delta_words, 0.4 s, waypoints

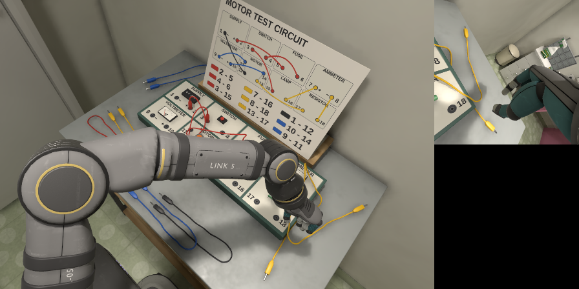R 200 609 187, -8 100 -6, 89 5 -45, 12, tips 13 22 104, 13 57 105, 6 36 62. Base. Camera 744, 4 84 54, 100 -4 0

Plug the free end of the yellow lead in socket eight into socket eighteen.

R left 26 down 84 near 47 tipnear 31 cw 2 tipleft 14 open 1t500499500i500501500m499500499 B500500500
